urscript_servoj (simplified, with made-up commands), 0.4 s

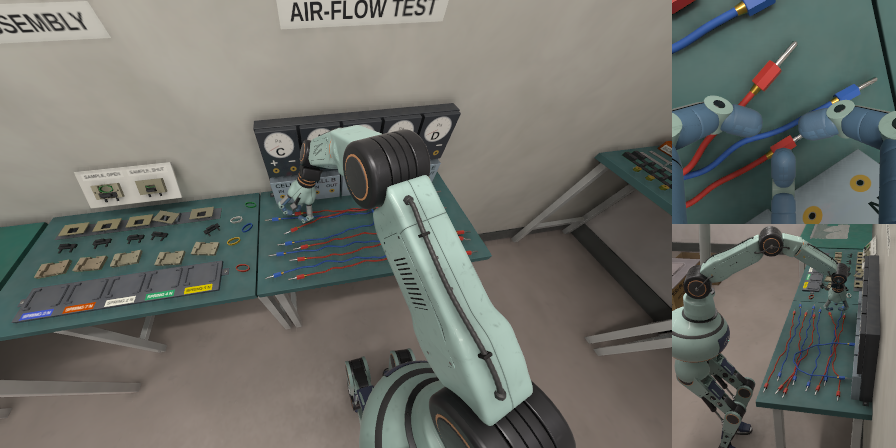R joints -15 49 69 24 54 -35, 568 254 56, -7 36 -93, 82 55 15, 27, tips 0 -25 132, 17 10 132, -17 10 132. Torso joints 254. Base. Head -10 54. Camera 46 197 693, 58 -10 -81, -17 -98 0
servoj([-0.2614, 0.8568, 1.2023, 0.4182, 0.9456, -0.6049])
rq_move(206)
set_thumb([0.000, -0.025, 0.132])
set_index([0.017, 0.010, 0.132])
set_middle([-0.017, 0.010, 0.132])
set_torso([0.254])
set_base([0.000, 0.000, 0.0000])
set_head([-0.1746, 0.9426])

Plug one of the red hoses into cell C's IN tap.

servoj([-0.1879, 0.8730, 1.2678, 0.6579, 1.0462, -1.0180])
rq_move(213)
set_thumb([0.000, -0.022, 0.133])
set_index([0.018, 0.011, 0.133])
set_middle([-0.019, 0.010, 0.133])
set_head([-0.1769, 0.9402])
